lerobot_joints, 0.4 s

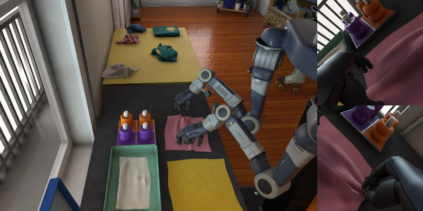R joints -53 17 91 116 11 -91 -49, 407 -294 41, 0 -1 -100, 99 16 0, 0, tips 16 39 123, 24 50 125, 7 51 124, -11 43 56, -22 42 51. L joints -26 17 -36 96 -23 -83 52, 398 -98 26, 9 -2 -100, -99 14 -9, 70, tips 15 -4 124, 24 -89 125, 6 -89 125, -10 -40 66, -21 -39 60. Torso joints 556. Base. Camera 579 713 848, -4 -80 -60, -100 5 0
{"right_j1.pos": -53.2, "right_j2.pos": 16.7, "right_j3.pos": 91.5, "right_j4.pos": 115.8, "right_j5.pos": 11.0, "right_j6.pos": -90.6, "right_j7.pos": -48.7, "right_grip.pos": 0, "right_thumb_x.pos": 15.7, "right_thumb_y.pos": 39.0, "right_thumb_z.pos": 123.3, "right_index_x.pos": 23.8, "right_index_y.pos": 50.1, "right_index_z.pos": 124.9, "right_middle_x.pos": 6.6, "right_middle_y.pos": 50.6, "right_middle_z.pos": 124.2, "right_ring_x.pos": -10.5, "right_ring_y.pos": 43.0, "right_ring_z.pos": 56.1, "right_little_x.pos": -22.1, "right_little_y.pos": 41.7, "right_little_z.pos": 51.1, "left_j1.pos": -25.8, "left_j2.pos": 17.3, "left_j3.pos": -36.2, "left_j4.pos": 95.5, "left_j5.pos": -23.5, "left_j6.pos": -83.5, "left_j7.pos": 52.2, "left_grip.pos": 73, "left_thumb_x.pos": 14.7, "left_thumb_y.pos": -4.1, "left_thumb_z.pos": 124.2, "left_index_x.pos": 23.9, "left_index_y.pos": -89.3, "left_index_z.pos": 125.2, "left_middle_x.pos": 5.9, "left_middle_y.pos": -89.2, "left_middle_z.pos": 125.5, "left_ring_x.pos": -10.1, "left_ring_y.pos": -40.3, "left_ring_z.pos": 66.4, "left_little_x.pos": -21.1, "left_little_y.pos": -39.2, "left_little_z.pos": 59.7, "t1.pos": 555.5, "forward.pos": 0.0, "left.pos": 0.0, "turn_left.pos": 0.0}

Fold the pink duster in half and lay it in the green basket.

{"right_j1.pos": -53.1, "right_j2.pos": 16.7, "right_j3.pos": 91.4, "right_j4.pos": 115.8, "right_j5.pos": 11.0, "right_j6.pos": -90.6, "right_j7.pos": -48.7, "right_grip.pos": 0, "right_thumb_x.pos": 16.6, "right_thumb_y.pos": 52.9, "right_thumb_z.pos": 118.1, "right_index_x.pos": 21.5, "right_index_y.pos": 43.5, "right_index_z.pos": 121.8, "right_middle_x.pos": 5.1, "right_middle_y.pos": 45.0, "right_middle_z.pos": 121.8, "right_ring_x.pos": -10.7, "right_ring_y.pos": 43.2, "right_ring_z.pos": 55.7, "right_little_x.pos": -21.7, "right_little_y.pos": 41.3, "right_little_z.pos": 51.8, "left_j1.pos": -25.5, "left_j2.pos": 16.5, "left_j3.pos": -36.2, "left_j4.pos": 94.5, "left_j5.pos": -23.9, "left_j6.pos": -81.8, "left_j7.pos": 52.6, "left_grip.pos": 73, "left_thumb_x.pos": 14.7, "left_thumb_y.pos": -4.2, "left_thumb_z.pos": 124.2, "left_index_x.pos": 23.8, "left_index_y.pos": -89.4, "left_index_z.pos": 125.2, "left_middle_x.pos": 5.9, "left_middle_y.pos": -89.0, "left_middle_z.pos": 125.5, "left_ring_x.pos": -10.1, "left_ring_y.pos": -40.3, "left_ring_z.pos": 66.3, "left_little_x.pos": -20.8, "left_little_y.pos": -39.3, "left_little_z.pos": 59.9, "t1.pos": 555.5, "forward.pos": 0.0, "left.pos": -0.1, "turn_left.pos": 0.0}
